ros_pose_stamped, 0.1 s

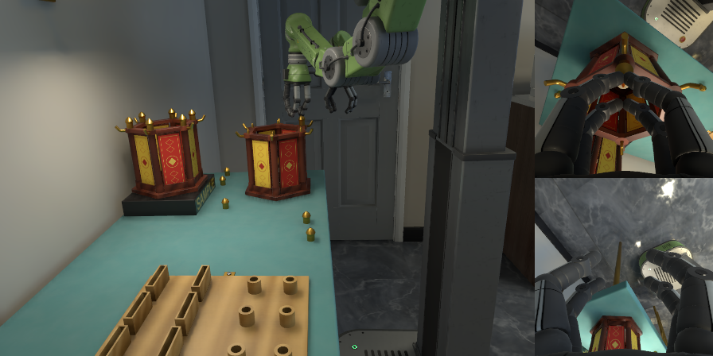R 152 -616 191, 0 0 -100, -90 43 0, 51, tips 18 -33 147, 18 33 147, -18 32 146, -18 -32 146. L 317 -277 244, 6 3 -100, -49 87 -1, 0, tips 18 6 147, 18 -7 147, -18 -8 147, -18 6 147. Base. Camera 264 1043 455, 12 -94 -31, -99 -10 -6
right_pose: {position: {x: 0.1522, y: -0.6156, z: 0.1912}, orientation: {x: -0.533, y: 0.846, z: -0.002, w: 0.001}}
right_gripper: {position: 0.0505}
right_thumb: {thumb_x: 0.0183, thumb_y: -0.0334, thumb_z: 0.1466}
right_index: {index_x: 0.0184, index_y: 0.0332, index_z: 0.1465}
right_middle: {middle_x: -0.0184, middle_y: 0.0325, middle_z: 0.1464}
right_ring: {ring_x: -0.0184, ring_y: -0.0324, ring_z: 0.1463}
left_pose: {position: {x: 0.3168, y: -0.2771, z: 0.2437}, orientation: {x: -0.255, y: 0.966, z: 0.006, w: 0.033}}
left_gripper: {position: 0.0000}
left_thumb: {thumb_x: 0.0184, thumb_y: 0.0056, thumb_z: 0.1467}
left_index: {index_x: 0.0184, index_y: -0.0067, index_z: 0.1468}
left_middle: {middle_x: -0.0184, middle_y: -0.0078, middle_z: 0.1469}
left_ring: {ring_x: -0.0184, ring_y: 0.0059, ring_z: 0.1473}
base: {forward: 0.0000, left: 0.0000, turn_left: 0.000}

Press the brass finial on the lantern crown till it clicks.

right_pose: {position: {x: 0.1520, y: -0.6156, z: 0.1912}, orientation: {x: -0.533, y: 0.846, z: -0.002, w: 0.000}}
right_thumb: {thumb_x: 0.0183, thumb_y: -0.0339, thumb_z: 0.1465}
right_index: {index_x: 0.0184, index_y: 0.0331, index_z: 0.1466}
right_middle: {middle_x: -0.0184, middle_y: 0.0324, middle_z: 0.1463}
right_ring: {ring_x: -0.0184, ring_y: -0.0328, ring_z: 0.1461}
left_pose: {position: {x: 0.3167, y: -0.2763, z: 0.2351}, orientation: {x: -0.255, y: 0.966, z: 0.006, w: 0.033}}
left_thumb: {thumb_x: 0.0184, thumb_y: 0.0011, thumb_z: 0.1437}
left_index: {index_x: 0.0184, index_y: 0.0027, index_z: 0.1426}
left_middle: {middle_x: -0.0184, middle_y: -0.0009, middle_z: 0.1432}
left_ring: {ring_x: -0.0184, ring_y: -0.0041, ring_z: 0.1423}
base: {forward: -0.0001, left: -0.0001, turn_left: 0.000}
